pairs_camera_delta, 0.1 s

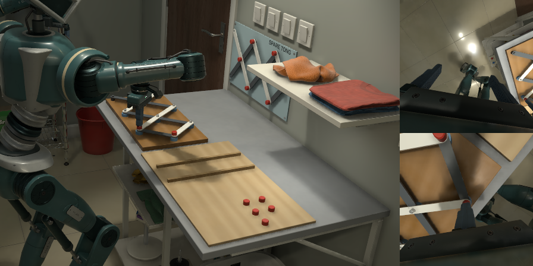R -225 -40 1956, -7 91 42, -35 37 -86, 0. L -602 -371 2162, -7 90 42, 96 17 -21, 110. Base. Camera 862, 7 -91 -42

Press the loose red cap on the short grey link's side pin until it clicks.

R: position x=+0 y=-3 z=-1 rotation rx=+0.1 ry=-0.1 rz=+0.1 | L: position x=+0 y=-1 z=+0 | base forward=+0 left=+0 turn_left=+0.0
